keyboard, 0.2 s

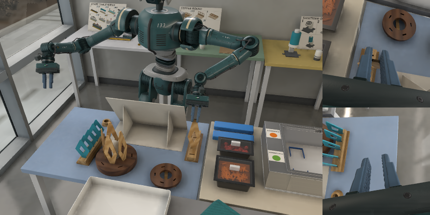R -617 741 1325, 2 77 -64, -100 1 -2, 21. L 150 839 1138, -17 71 -68, -97 0 24, 15. Base. Camera 1055, -1 56 83, 100 2 0

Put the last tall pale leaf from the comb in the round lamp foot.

L> r16 x15
